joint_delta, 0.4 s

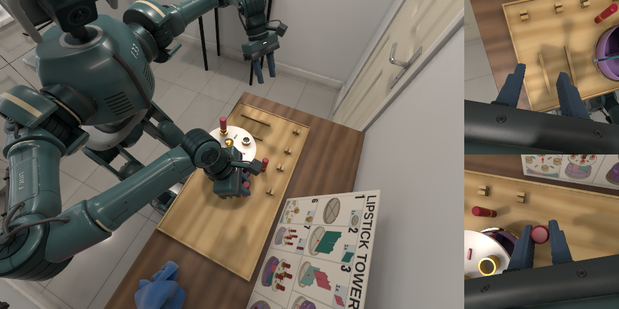R joints 101 36 -92 102 -100 73 45, 536 -96 171, 42 18 -89, 39 -92 0, 20. L joints 98 76 -79 122 -88 79 21, 437 281 212, 42 -21 -88, -45 -89 0, 42. Torso joints 320. Base. Camera 598 -297 701, -23 45 -86, 89 45 0

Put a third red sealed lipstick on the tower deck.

R558438543545546569589480 B500500500
